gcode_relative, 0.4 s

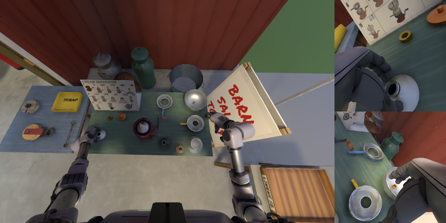R 401 -280 285, 0 0 -100, 87 50 0, 96, tips 15 -12 123, 26 105 124, 5 106 125, -16 106 122, -40 102 103. L 381 583 33, 0 0 -100, -97 -24 0, 45, tips 15 -16 124, 23 -77 125, 5 -77 125, -11 -40 66, -27 -38 59. Base. Head 0 69. Camera 216 0 987, 36 0 -93, 0 -100 0

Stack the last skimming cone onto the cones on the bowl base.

T2 G91 G1 X0.0 Y0.0 Z0.0 A0.0 B0.0 C0.0 S34.9
T2 M100 (thumb) -0.1 -6.2 0.0
T2 M100 (index) 0.1 4.1 0.0
T2 M100 (middle) 0.0 5.6 0.0
